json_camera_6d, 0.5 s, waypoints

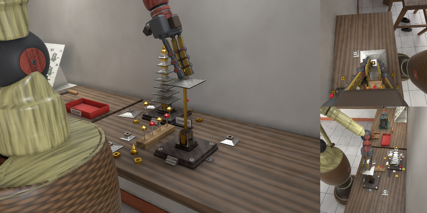R 71 -110 925, 36 93 8, -64 31 -71, 19. Base. Camera 514, -5 -93 -35
{"arm": {"position": [0.071, -0.110, 0.925], "rotation": [0.682, -0.201, -0.703, -0.637, 0.309, -0.706], "gripper": 0.019}, "base": [0.000, 0.000, 0.000]}

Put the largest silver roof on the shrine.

{"arm": {"position": [0.078, -0.005, 0.965], "rotation": [0.683, -0.202, -0.702, -0.636, 0.310, -0.707], "gripper": 0.000}, "base": [0.000, 0.000, 0.000]}
